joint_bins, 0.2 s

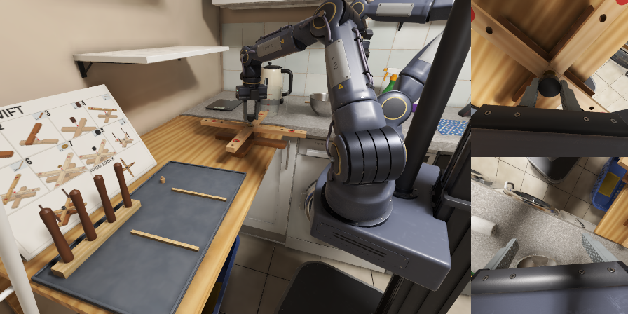R joints -17 -24 -22 106 -29 94 40, 240 -378 256, 0 0 -100, 72 70 0, 110. L joints -59 61 -49 69 24 74 156, 502 -64 112, 0 0 -100, -65 -76 0, 35. Torso joints 530. Base. Camera 30 700 401, 52 -72 -46, -81 -58 -1

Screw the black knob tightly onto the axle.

128 128 128 128 128 128 128 255 128 129 129 128 129 126 128 59 128 128 128 128
